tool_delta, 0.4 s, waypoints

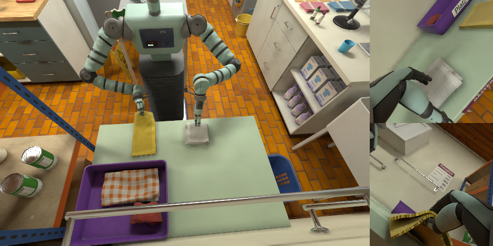R -238 832 544, 28 41 -87, 3 -91 -42, 1, tips 12 34 103, 14 47 104, 4 46 104. L 75 804 507, 0 100 5, -1 -5 100, 81, tips 13 10 104, 18 -87 105, 3 -89 105. Base. Camera 1716, 1 86 50, 100 -1 0

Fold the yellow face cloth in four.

R503516485514500503499t505523488i503483492m500493497 L500500500t500500500i500499500m500500500 B500500500
